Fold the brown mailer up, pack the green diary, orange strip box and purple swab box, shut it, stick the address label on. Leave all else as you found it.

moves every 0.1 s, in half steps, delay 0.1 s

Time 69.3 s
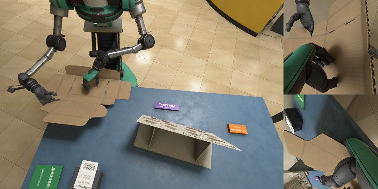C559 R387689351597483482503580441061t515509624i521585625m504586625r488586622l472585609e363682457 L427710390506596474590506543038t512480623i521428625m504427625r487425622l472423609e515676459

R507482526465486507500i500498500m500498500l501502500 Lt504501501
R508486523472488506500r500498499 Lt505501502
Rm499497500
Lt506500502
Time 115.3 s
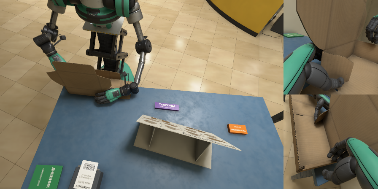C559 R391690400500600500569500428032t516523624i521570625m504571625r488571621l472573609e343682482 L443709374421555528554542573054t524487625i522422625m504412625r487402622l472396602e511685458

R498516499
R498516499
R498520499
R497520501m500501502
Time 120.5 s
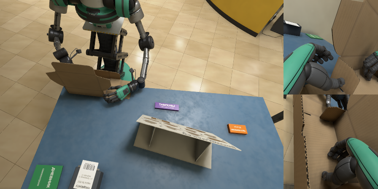C559 R409710393497600493574497433040t515519624i521574625m504575625r488575621l472577609e351686481 L459702373411544512528532591059t524489625i522418625m504412625r487413622l472410609e524683470

L560468522534494458500t493503499
L545476516529496466500t495502499
Rt503501500 L522488505515498484500i499500500
Lt499501500
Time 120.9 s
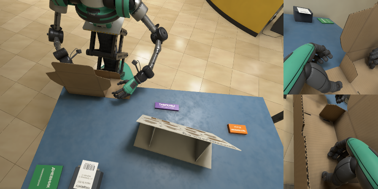C559 R409710393497600492574497433040t515519624i521574625m504575625r488575621l472577609e351686481 L470697377424562520529504596065t516493624i522413625m504412625r487412622l472410609e539669471

L499502497500500500500
L499502497
Rt503501501
L508502518496496498500t500494500i500506500m500506500r500505500l500505500
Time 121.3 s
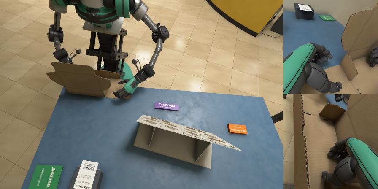C559 R409710393497600492574497433040t515519624i521574625m504575625r488575621l472577609e351686481 L470697377424562520528504596066t515494624i521413625m504412625r487412622l472410609e539669471

L522498557491490494500t500488500i500512500m500511500r500511500l500510500e531486577
L532494586486484492500t500488500i500511500m500512500r500512500l500511500e529490620
Rt502502502 L535494596484482491500i500504500m500502500r500506500l500505500e515490638
L526496590486482492500t500501500i500501500m500501500l500501500e499490631
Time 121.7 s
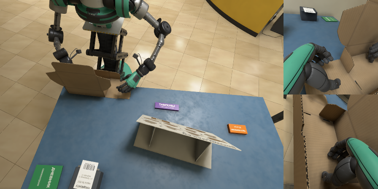C559 R409710393497600493574497433041t515519624i521574625m504575625r488575621l472577609e351686481 L475696390425566508520511597044t516482624i521424625m504424625r487423622l473421609e545666493

L503500572490486492500t500501500m500501500r500501500l500501500
L474508548493492495500t501486497i500508499m500506499
L449514520t500499500i500501500m500501500
Rt503501500 L441514491500500500500t500492499i500504500m500503500l500501500
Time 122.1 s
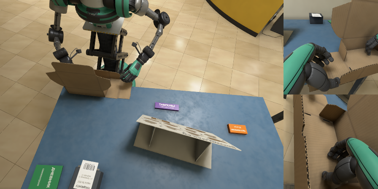C559 R409710393497600492574497433040t515520625i521574625m504575625r488575621l472577609e351686481 L474697404428570496512518598034t516476623i521428625m504426625r487425622l472422609e543666507

L453508462t499506501i500497501m500499501
L465504443
Rt503501500 L465502438t499505501m500499500
L453502444
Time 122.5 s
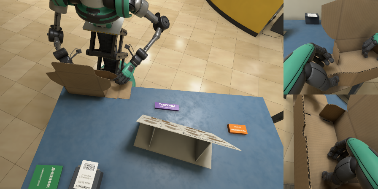C559 R409710393497600492574497433040t515519625i521574625m504575625r488575621l472577609e351686481 L464698396428570497512517598040t515481624i521426626m504426626r487425622l472423609e542670494

L441502459504498500500
L433502479507498499500
L431504500510500497500t501498500
L436504519512500498500
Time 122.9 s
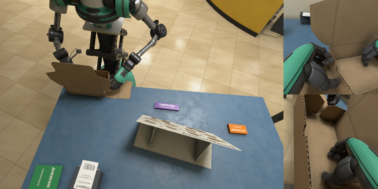C559 R409710393497600493574497433040t515519624i521574625m504575625r488575621l472577609e351686481 L452698390429570499512514598042t513483625i521426626m504426625r487425622l472423609e535678484

L446504537511498500500
Rt503501500 L463502539509498499500t502499499
L480502522
Lt502500500
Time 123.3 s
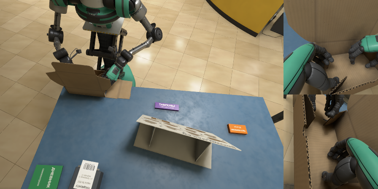C559 R409710393497600493574497433040t515519624i521574625m504575625r488575621l472577609e351686481 L442699397429571503511507599039t514479624i521426626m504426625r487425622l472423609e530681486

L500502494t502501500
L505490487t502502500
L508468480497502501500t501502500
Rt503501501 L516450481
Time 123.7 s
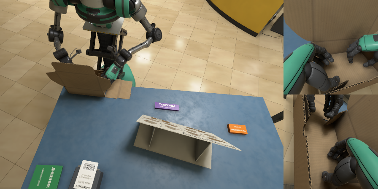C559 R409710393497600492574497433040t515519624i521574625m504575625r488575621l472577609e351686481 L443697396429571504512507599039t516480624i521426626m504426625r487425622l472423609e531681484

L530446489498500499500
L551458497t499501501
L576480503e540464534
Rt503502502 L595496504t499500500e540460551
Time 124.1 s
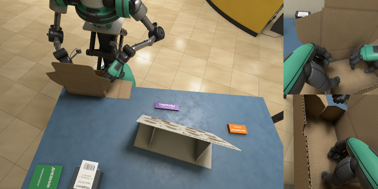C559 R409710393497600492574497433040t515519624i521574625m504575625r488575621l472577609e351686481 L449688394430571502512508599041t516481624i521426626m504426625r487425622l472423609e536677484

L604502503e531464556
L585502502e519474544
L544502498
L510502496
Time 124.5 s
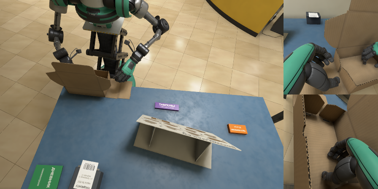C559 R409710393497600492574497433040t515520625i521574625m504575625r488575621l472577609e351686481 L470687396429571502512509599041t515481624i521426626m504426625r487425622l472423609e542669495

Rt504501500
hold
Rt503501499
hold
Le512486498
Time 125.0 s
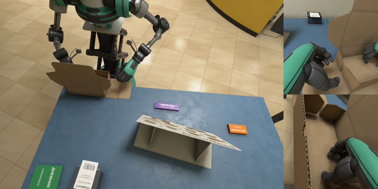C559 R409710393497600493574497433040t515519624i521574625m504575625r488575621l472577609e351686481 L470687396429571503512508599041t515481624i521426626m504426625r487425622l472423609e542669495

Le524472495
Le526464493
L509508504491508501500t500505500i500494500m500494500r500495500l500494500e515478510
L528520516475522503500t500510500i500490500m500490500r500490500l501493500
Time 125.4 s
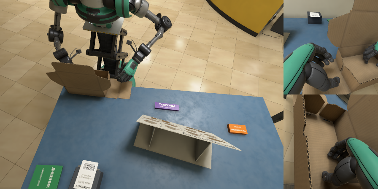C559 R409710393497600493574497433040t515519624i521574625m504575625r488575621l472577609e351686481 L470687396429571503513509599041t515481624i521425626m504425625r487425622l472423609e547663495

Rt503501501 L541530525464530505500
L545532527457534506500l500496500
L545532527455536505500l499497500
L543532528455536505500
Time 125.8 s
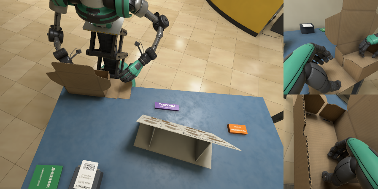C559 R409710393497600492574497433040t515519624i521574625m504575625r488575621l472577609e351686481 L479692402427569499533536588060t515491624i521416626m504416625r487415622l473415609e537673505

Rt503501501 L541532527457534504500
L537532526457528504500
L531534525457516504500
Rt503501501 L522538526459504505500
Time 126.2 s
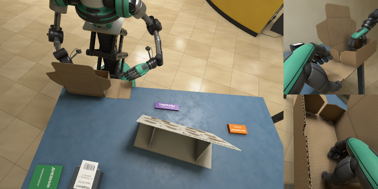C559 R409710393497600492574497433040t515519624i521574625m504575625r488575621l472577609e351686481 L487698407425565495546559566060t515491624i521416626m504416625r487415622l472414609e530679506

L514542525461490506500
L504546523463476507500
L497548523462466508500e421520552
L494546521464462509500e430508549
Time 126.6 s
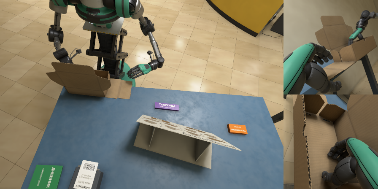C559 R409710393497600492574497433040t515519624i521574625m504575625r488575621l472577609e351686481 L490707413424555466537581546060t515491624i521416626m504416625r487415622l472414609e513686517

R499526502 L491548518466460510500e434504540
Rt503501501 L490552515467458508500e422512527
L485556511470456505500e414514515
L477558504475452503500e420510506
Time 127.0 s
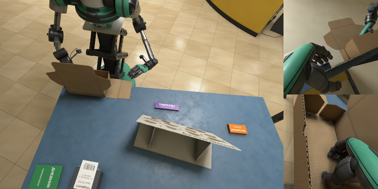C559 R409710393497600492574497433040t515519625i521574625m504575625r488575621l472577609e351686481 L489717416436536432519593532060t515491624i521416626m504416625r487415622l472414609e496688523

L474556494480452501500e434508499
L476556486485454500500e444510488
L478544469489462500500e467514476
L484526448492476499500e497516464
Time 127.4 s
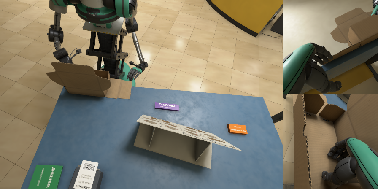C559 R409710393497600492574497433040t515520625i521574625m504575625r488575621l472577609e351686481 L485728413463524410508597523060t515491624i521416626m504416625r487415622l472414609e484690521

L494498446e528510474
L503468460503502499500e549496502
L506448479508514497500e552486521
Rt503501500 L506440490510524496500e549486522
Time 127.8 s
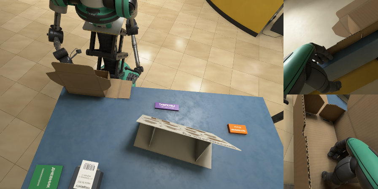C559 R409710393497600492574497433040t515519625i521574625m504575625r488575621l472577609e351686481 L484725404468523408507597522060t515491624i521416626m504416625r487415622l472414609e493690519

L506440491510532496500e557484514
L503446493510534496500e575482502
L499448491509536493500e583478493
L495452491509536493500m500499500e571482484
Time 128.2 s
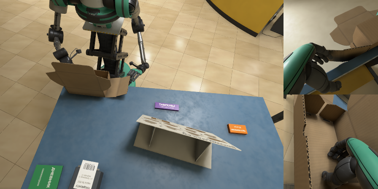C559 R409710393497600492574497433040t515519624i521574625m504575625r488575621l472577609e351686481 L484713404449531420517595526060t515491624i521416626m504416625r487415622l472414609e507686520

L487452488509536493500e551490475
L482454486510536491500e542496470
L478454485508536490500i501499499
L474456483508536490500
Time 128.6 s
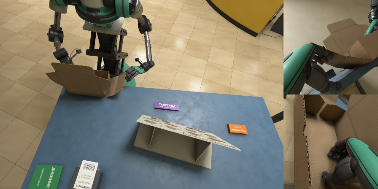C559 R409710393497600492574497433040t515519624i521574625m504575625r488575621l472577609e351686481 L481703402432540439530592526060t515491624i521417626m504416625r487415622l472414609e518684514

L469458481508536490500i501498500
L463462481509534489500i500497500
L455466478508534486500i500497500
L446470474507534483500i500497500
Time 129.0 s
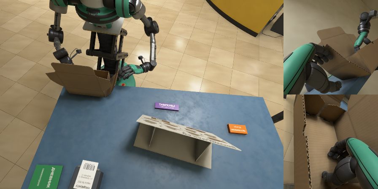C559 R409710393497600492574497433040t515519624i521574625m504575625r488575621l472577609e351686481 L473694400422549460544587522060t515491624i521417625m504416625r487415622l472414609e531680501

L442472472507532483500e539474410
L438474471507532483500e530472404
L453482477505524487500
L477492488503512493500
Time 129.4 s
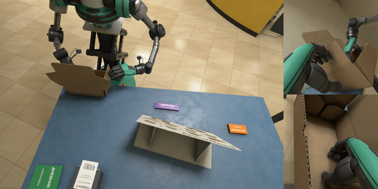C559 R409710393497600492574497433040t515519624i521574625m504575625r488575621l472577609e351686481 L461689395422560482558580513061t515491624i521415625m504416625r487415622l472414609e537675482

hold
hold
hold
L483502493501506487500
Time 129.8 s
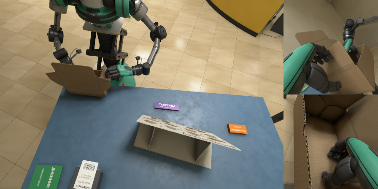C559 R409710393497600492574497433040t515519624i521574625m504575625r488575621l472577609e351686481 L460688395423562485560579513061t515491624i521415625m504416625r487415622l472414609e537675481

L469504492502512473500i500500501
L463506489505514467500
L465510490505514467500
L469510492503514467500
